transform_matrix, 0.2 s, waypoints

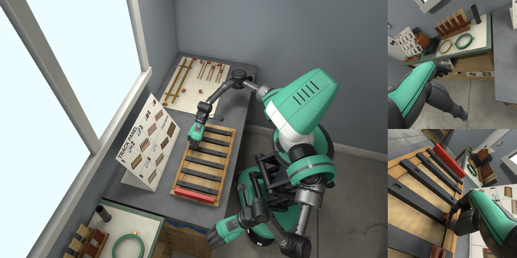R 543 -129 855, 16 9 -98, 42 90 15, 3, tips 15 34 124, 16 59 125, 7 44 66, -10 42 59, -21 41 53. L 515 386 1026, 1 -1 -100, -99 -17 -1, 96, tips 15 12 123, 21 -106 124, 4 -106 125, -13 -107 122, -28 -104 102. Base. Camera 662 646 2046, -8 -60 -80, -99 14 0
right matrix: -0.895 0.416 0.159 0.543 0.433 0.897 0.087 -0.129 -0.107 0.147 -0.983 0.855; gripper: 0.003; thumb: 0.015 0.034 0.124; index: 0.016 0.059 0.125; middle: 0.007 0.044 0.066; ring: -0.010 0.042 0.059; little: -0.021 0.041 0.053
left matrix: 0.171 -0.985 0.010 0.515 -0.985 -0.171 -0.007 0.386 0.009 -0.009 -1.000 1.026; gripper: 0.096; thumb: 0.015 0.012 0.123; index: 0.021 -0.106 0.124; middle: 0.004 -0.106 0.125; ring: -0.013 -0.107 0.122; little: -0.028 -0.104 0.102
base: 0.000 0.000 0.000

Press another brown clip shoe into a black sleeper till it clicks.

right matrix: -0.899 0.422 0.113 0.541 0.431 0.900 0.064 -0.130 -0.074 0.106 -0.992 0.853; gripper: 0.000; thumb: 0.016 0.038 0.123; index: 0.016 0.054 0.124; middle: 0.007 0.044 0.065; little: -0.021 0.041 0.054
left matrix: 0.171 -0.985 0.010 0.515 -0.985 -0.171 -0.007 0.386 0.008 -0.009 -1.000 1.026
